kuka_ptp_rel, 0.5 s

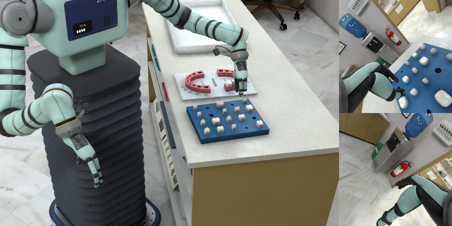R joints 20 23 1 116 57 -115 52, 476 -277 207, -1 0 -100, 100 0 -1, 81, tips 13 -10 103, 18 89 104, 3 90 105. L joints -12 47 13 108 86 -75 -7, 353 426 115, 0 0 -100, -90 44 0, 11, tips 13 -23 104, 13 -56 105, 5 -36 62. Torso joints 319. Base. Camera 1292 -669 999, -64 52 -57, 63 77 0

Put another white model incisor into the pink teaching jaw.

L: PTP_REL {A1 0.66, A2 -2.62, A3 -1.62, A4 -3.78, A5 -1.53, A6 2.54, A7 -4.56}
L: GRIP(11.0)
